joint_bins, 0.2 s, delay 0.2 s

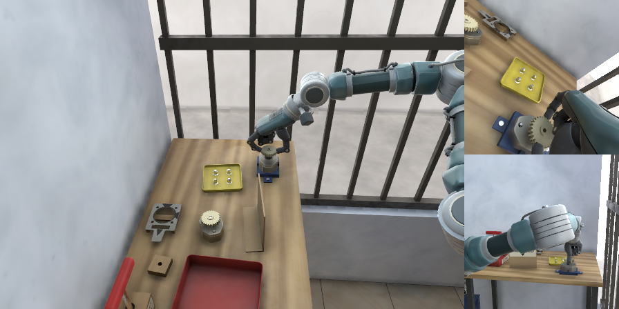R joints 56 133 -69 105 112 -43 -2, 258 -616 55, -1 0 -100, 91 -42 -1, 25, tips 17 20 107, 16 74 107, 7 45 63, -10 42 56, -22 41 51. Torso joints 474. Base. Camera 554 82 621, -21 -77 -60, -96 28 -3

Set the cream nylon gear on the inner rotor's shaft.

128 129 128 130 127 129 129 25 128 128 128 128 128 128 128 128 128 128 128 128 128 128 128 128 128 128 128
